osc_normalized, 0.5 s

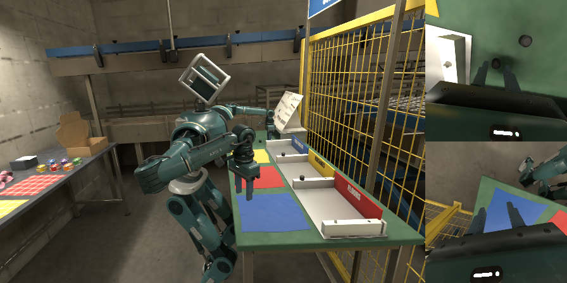R 299 -373 156, -1 0 -100, -75 66 1, 46. L 325 645 31, -1 0 -100, -28 96 1, 34. Base. Camera 419 -1027 559, -30 90 -30, 95 30 -7

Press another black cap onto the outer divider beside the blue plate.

[0.000, 0.000, 0.000, 0.000, 0.000, 0.000, 0.17, 0.007, 0.001, -0.075, 0.000, 0.000, 0.000, 0.39, 0.000, 0.000, 0.000]
